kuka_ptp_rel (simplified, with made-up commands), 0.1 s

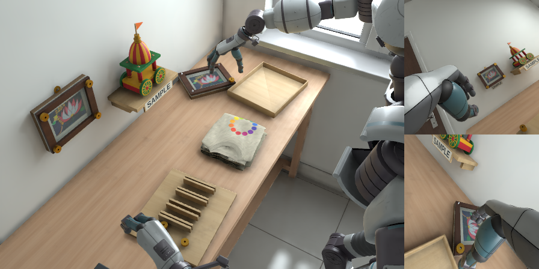R joints 99 64 -96 82 95 -36 -13, 792 -448 96, -1 0 -100, 89 46 -1, 107, tips 21 -6 153, 34 122 155, 10 121 155. L joints 122 113 -129 129 -81 -20 150, 533 472 247, 75 -15 -64, -63 13 -77, 24, tips 21 -35 153, 30 -80 155, 6 -80 155. Torso joints 489. Base. Camera 115 820 1112, 38 -60 -71, -85 -53 -1

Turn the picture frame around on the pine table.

R: PTP_REL {A1 0.69, A2 -0.19, A3 -0.90, A4 1.00, A5 -6.12, A6 0.03, A7 9.65}
R: GRIP(119.0)
L: PTP_REL {A1 0.00, A2 0.03, A3 0.00, A4 0.00, A5 -0.08, A6 0.01, A7 0.08}
L: GRIP(24.3)
